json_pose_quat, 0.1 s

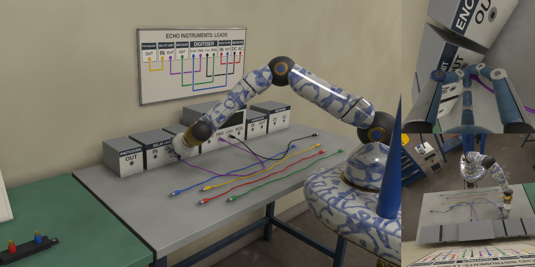R 699 294 919, 80 -9 -60, -60 5 -80, 3, tips 0 -5 141, 12 2 144, -11 4 144. Base. Camera -330 1025 1435, 72 -61 -33, -64 -77 2
{"arm": {"position": [0.699, 0.294, 0.919], "rotation": [0.296, -0.602, 0.661, -0.336], "gripper": 0.003, "thumb": [0.000, -0.005, 0.141], "index": [0.012, 0.002, 0.144], "middle": [-0.011, 0.004, 0.144]}, "base": [0.000, 0.000, 0.000]}

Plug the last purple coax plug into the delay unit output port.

{"arm": {"position": [0.701, 0.293, 0.918], "gripper": 0.006, "thumb": [0.000, -0.007, 0.141], "middle": [-0.012, 0.004, 0.144]}}
